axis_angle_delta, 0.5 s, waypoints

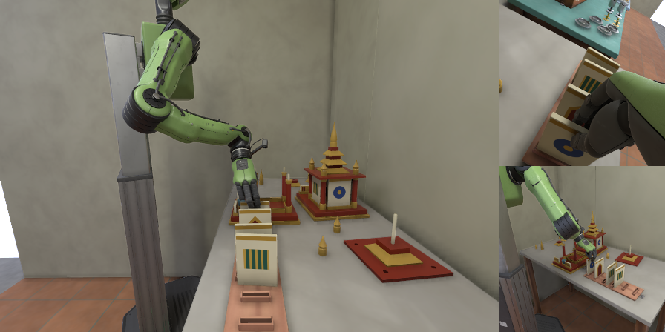R 197 -429 117, 15 -8 -99, -46 -89 0, 3, tips 15 39 124, 24 56 125, 6 56 125, -10 37 62. Base. Camera -80 -990 354, 42 89 -19, 90 -43 -3

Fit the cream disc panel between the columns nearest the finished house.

position: 2.3 1.4 4.2; rotation: -0.03 0.06 1.00 11.9; gripper: 0.0; thumb: 0.2 2.2 -0.9; index: -0.2 -0.9 -0.4; middle: 0.0 -1.2 -0.5; ring: 0.0 0.0 0.0
base: 0.0 0.0 0.0
